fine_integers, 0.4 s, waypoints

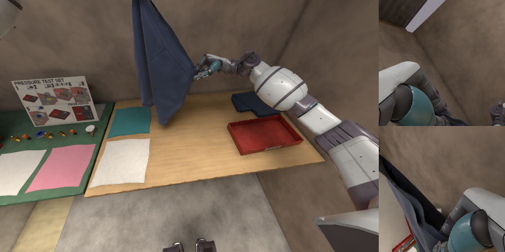R 713 -100 387, -42 84 -33, 83 51 23, 0, tips 21 46 154, 25 65 155, 9 56 79. L 719 68 676, 20 -66 -72, -20 69 -69, 0, tips 19 -45 154, 29 -62 155, 6 -61 155. Base. Camera 158 -9 695, 64 -7 -77, -12 -99 0
71288,-9976,38740,-8410,-18319,-8931,0,2125,4570,15377,2490,6501,15522,865,5577,7863,71877,6786,67594,-3985,27889,-11205,0,1901,-4488,15382,2920,-6168,15456,645,-6115,15467,0,0,0

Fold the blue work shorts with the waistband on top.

71691,-11710,40606,-9402,-19463,-10898,0,2508,7874,13994,3162,3273,13965,867,5487,7945,72507,8564,66709,-4108,28019,-10909,0,2544,-7846,13933,2851,-4042,14421,695,-5087,14898,-8,-10,-3
